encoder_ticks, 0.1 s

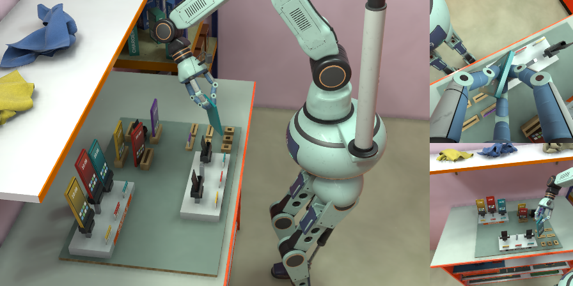R joints 8 23 102 30 86 -39, 375 70 233, -43 55 -72, 89 40 -22, 9, tips 0 -11 147, 11 8 147, -11 8 147. Torso joints 306. Base. Camera 514 1472 1231, -9 -77 -63, -99 11 0
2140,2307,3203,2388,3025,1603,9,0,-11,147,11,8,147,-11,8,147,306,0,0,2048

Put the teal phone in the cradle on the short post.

2153,2280,3256,2455,2967,1639,0,0,9,135,-1,-7,138,1,-6,138,306,0,0,2048
